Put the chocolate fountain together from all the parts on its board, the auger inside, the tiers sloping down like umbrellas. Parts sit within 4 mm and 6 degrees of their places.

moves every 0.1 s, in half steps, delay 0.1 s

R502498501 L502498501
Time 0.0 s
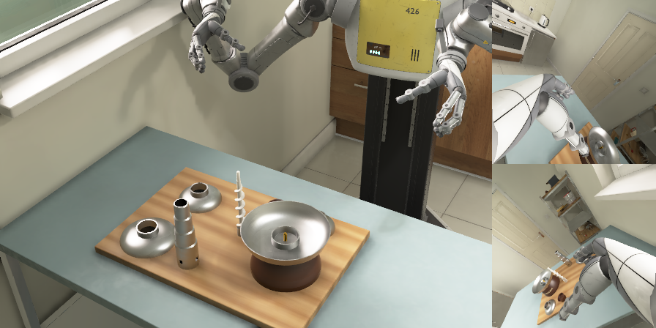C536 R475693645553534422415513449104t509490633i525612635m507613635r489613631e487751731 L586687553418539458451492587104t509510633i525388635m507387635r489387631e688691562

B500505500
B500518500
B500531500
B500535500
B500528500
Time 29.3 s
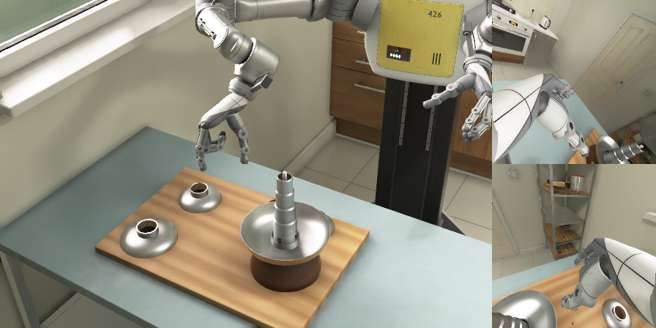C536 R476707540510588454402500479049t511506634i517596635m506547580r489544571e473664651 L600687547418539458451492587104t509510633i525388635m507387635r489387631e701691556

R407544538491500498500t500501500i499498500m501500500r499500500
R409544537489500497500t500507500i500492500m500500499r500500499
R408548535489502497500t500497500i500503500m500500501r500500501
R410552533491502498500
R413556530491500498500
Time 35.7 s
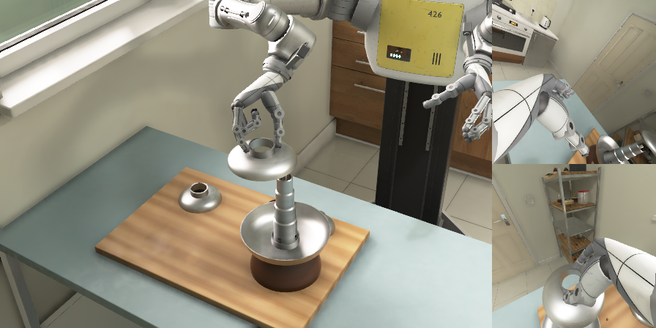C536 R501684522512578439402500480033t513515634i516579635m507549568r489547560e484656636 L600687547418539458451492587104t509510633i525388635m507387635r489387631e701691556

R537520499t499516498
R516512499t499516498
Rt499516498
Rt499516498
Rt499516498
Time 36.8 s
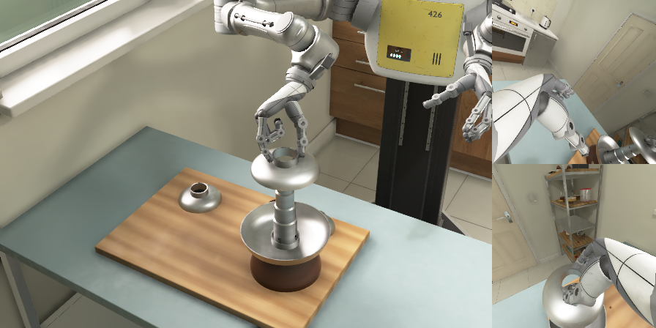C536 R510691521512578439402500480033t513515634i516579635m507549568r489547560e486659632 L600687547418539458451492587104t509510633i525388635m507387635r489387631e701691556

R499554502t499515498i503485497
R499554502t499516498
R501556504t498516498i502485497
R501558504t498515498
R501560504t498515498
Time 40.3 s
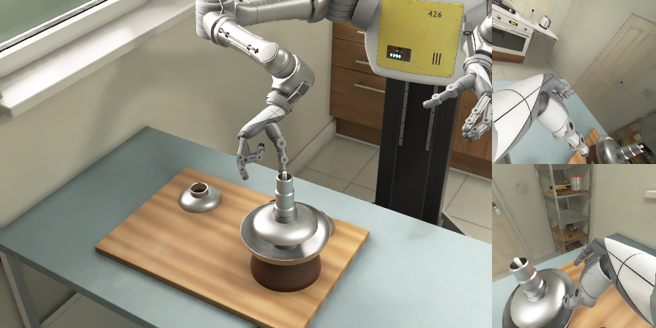C536 R498716544512579440402500480045t512508634i517593635m507547580r489543571e472668653 L600687547418539458451492587104t509510633i525388635m507387635r489387631e701691556

R435518577506500500500t500500501i500499500
R435522575t500501500i500498500
R436524575504500501500i500501500
R436528573506500500500
R435532571506500500500
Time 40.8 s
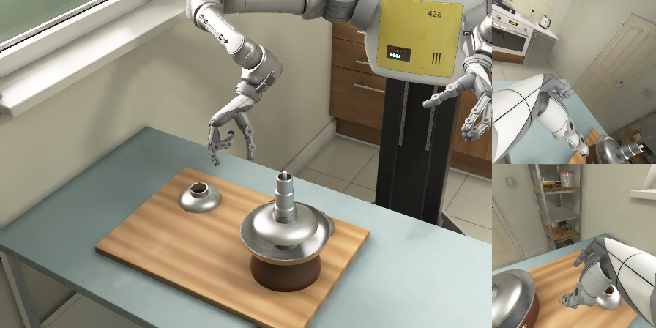C536 R481721565512582444402500480042t512510634i516590635m507547580r489543571e465666677 L600687547418539458451492587104t509510633i525388635m507387635r489387631e701691556

R437536569504500501500
R440542566505500503500
R441550563505500503500
R447556553504500501500
R457560540
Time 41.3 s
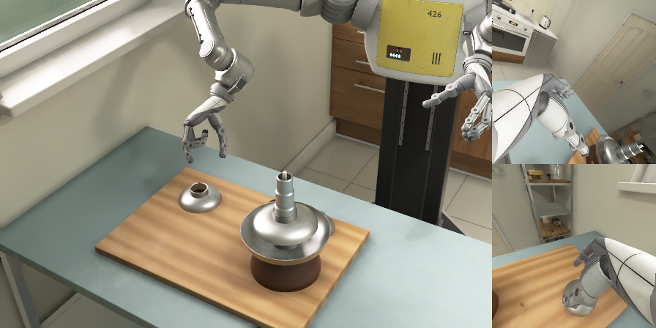C536 R463733584511585448402500479042t512511634i516591635m507547580r489543571e464665696 L600687547418539458451492587104t509510633i525388635m507387635r489387631e701691556

R473556522502500501500
R488544508
R498526501
R502510499
hold
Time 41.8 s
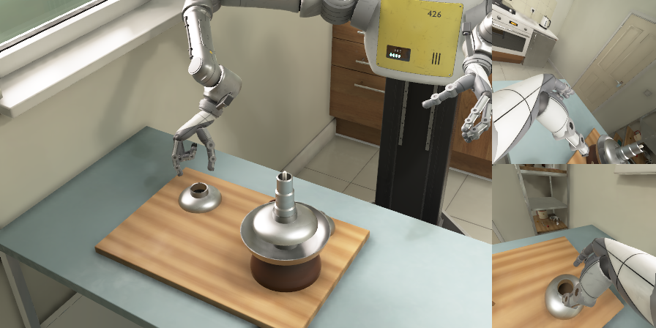C536 R456746589511586450402500479042t512511634i516591635m507547580r489543571e463669699 L599687547418539458451492587104t509510633i525388635m507387635r489387631e701691556

hold
hold
R505512496
R506530492502500499500i500498500
R505538490t500499500i500499500
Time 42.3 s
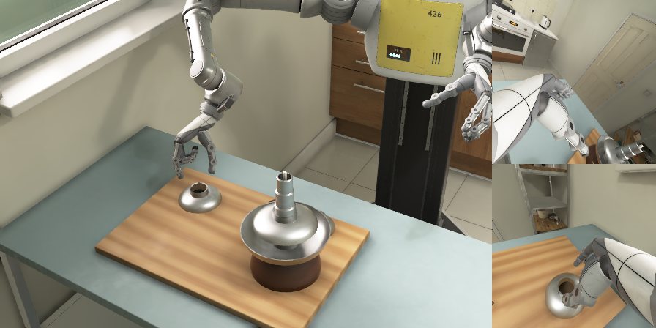C536 R457749588511586450402500479042t512511634i516591635m507547580r489543571e463670698 L600687548418539458451492587104t509510633i525388635m507387635r489387631e701691556

R505540490t500504500i500495500m500500499r500500499
R504534493501502502500t500499500i500499500m500500501r500501500
R505524494t500503500i500496500
R503512497t500503500i500495500m500500501r500500501
Rt501503500
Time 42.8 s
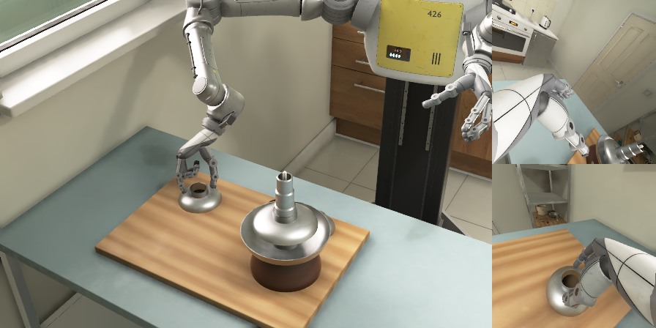C536 R457758586510586451402500480038t512512634i516587635m507547581r489544571e463676693 L600687547418539458451492587104t509510633i525388635m507387635r489387631e701691556

Rt500503500i500495500
Ri500495500
Rt500502500i500495500
Rt501503500i500495500
Rt501504500i500495500
Rt501504500i500499500
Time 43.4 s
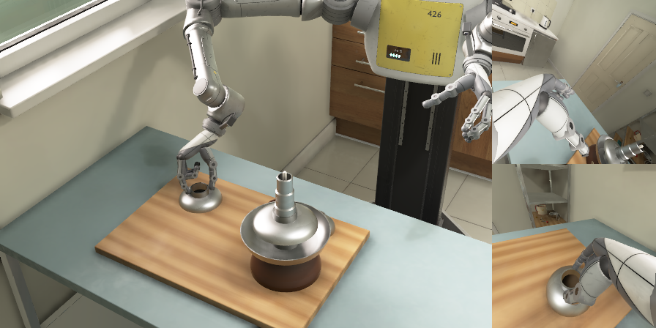C536 R457758586510586451402500480029t513517634i516578636m507547581r489543572e463677693 L600687547418539458451492587104t509510633i525388635m507387635r489387631e701691556

Rt500503500i500496499m500500499r500500499
Rt500508499i501491498m500500497r500500497
Rt501513498i502485497m500500496
Rt501514498r500500497
Rt501515498i502485497m500500497r500500497
Rt501515498i501485497m500500497r500500497
Rt501515498m500500497r500500497
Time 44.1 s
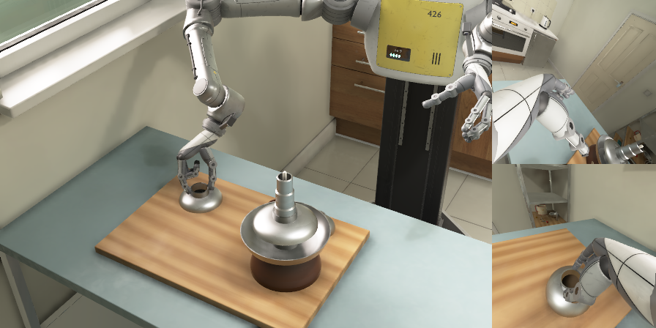C536 R457758586510586451402500480027t513518634i517576635m507547575r489544567e463677693 L600687547418539458451492587104t509510633i525388635m507387635r489387631e701691556

R501496502t501515498m500500497r500500497
Rt501515498m500500497r500501497
Rt501516498m500500497r500501497
Rt501516498m500500497
Rt501516497m500501497r500501498
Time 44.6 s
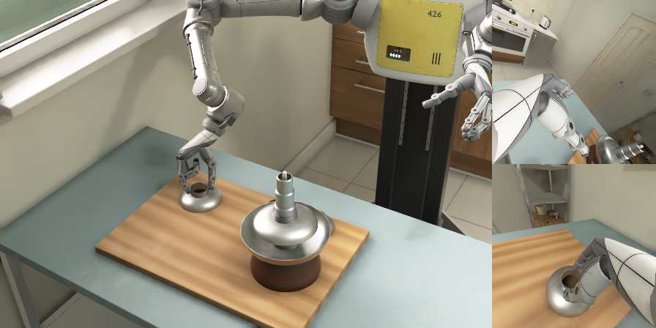C536 R457758586510586451402500480027t513518634i516576636m507547570r489545562e463677693 L600687547418539458451492587104t509510633i525388635m507387635r489387631e701691556

R502484501t501515497
R504458499t501515497r500501499e501478502
R512432490t501515497m500501499r500502499e501466498
R522412481t501515498
R529408471t501515498
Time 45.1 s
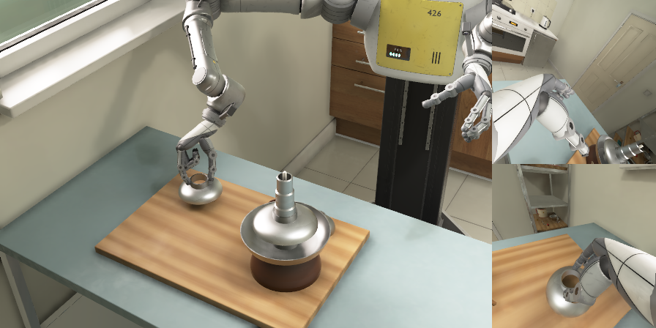C536 R459746584510586451402500480028t513518634i516576636m507549568r489547560e463670693 L600687548418539458451492587104t509510633i525388635m507387635r489387631e701691556

R532408461t501515498
R539412455t501515498
R542414452t501515498
R544418452t501515498
R547422449t500515498
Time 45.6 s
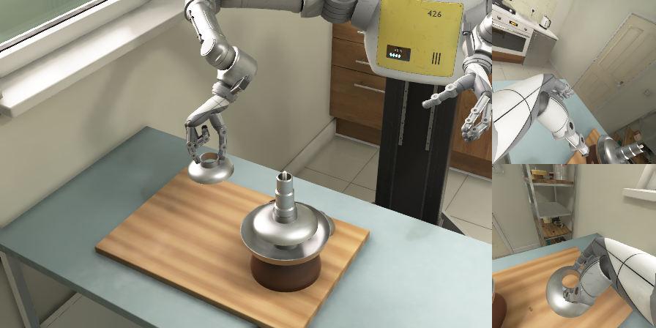C536 R469722571510586451402500480028t513518634i516576636m507549568r489547560e464665684 L600687547418539458451492587104t509510633i525388635m507387635r489387631e701691556

R547422447t500515498
R548426444t500515498e516476433
R550426442t500515497e519476430
R553428441498498501500t500515497
R555432440t500515497
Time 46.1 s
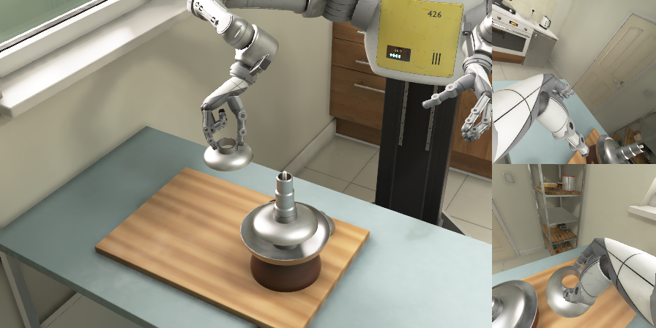C536 R480704557510586451402500480028t513518634i516576636m507549568r489547560e467660670 L600687547418539458451492587104t509510633i525388635m507387635r489387631e701691556

R555436440t500515498
R555438438t500515498
R556442436t500515498
R559450433t500515498
R563460430t500515498
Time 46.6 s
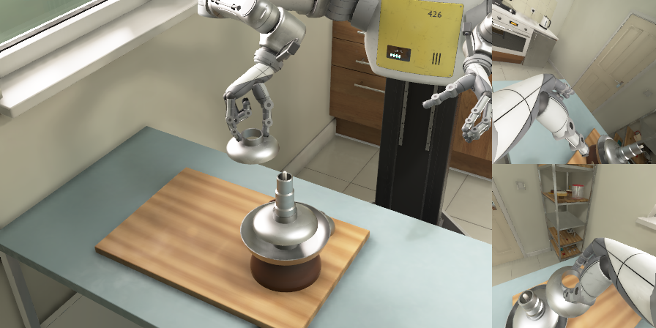C536 R495688539511586451402500479028t513518634i516576636m507549568r489547560e476654650 L600687547418539457451492587104t509510633i525388635m507387635r489387631e701691556

R561476432t500515498
R555496438t500515498
R542510452t500515497
R528518469t500515497
R514514485t500515497
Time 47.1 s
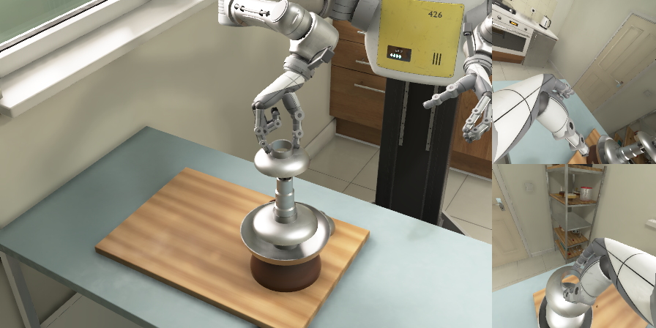C536 R510687521511586451402500479028t513518634i516576636m507549568r489547560e490653629 L600687547418539458451492587104t509510633i525388635m507387635r489387631e701691556

R503506497t500515498
Rt500515498
Rt500515498
Rt500515498
Rt500515498
Rt500515498
R499500504t500515497
Rt499515497
